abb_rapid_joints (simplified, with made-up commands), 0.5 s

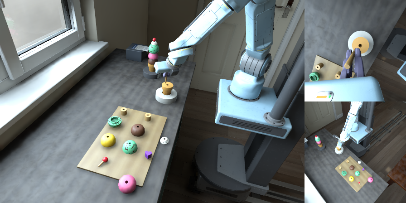R joints -63 28 -35 123 -35 39 -82, 449 158 907, 29 -40 -87, -82 -57 -1, 7. Torso joints 460. Camera 302 1021 1398, 19 -78 -60, -96 -28 6
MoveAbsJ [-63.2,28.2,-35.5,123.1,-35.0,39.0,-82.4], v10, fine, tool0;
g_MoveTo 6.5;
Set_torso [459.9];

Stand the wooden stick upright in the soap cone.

MoveAbsJ [-64.4,29.9,-38.2,127.0,-33.1,32.8,-80.8], v60, fine, tool0;
g_MoveTo 5.2;
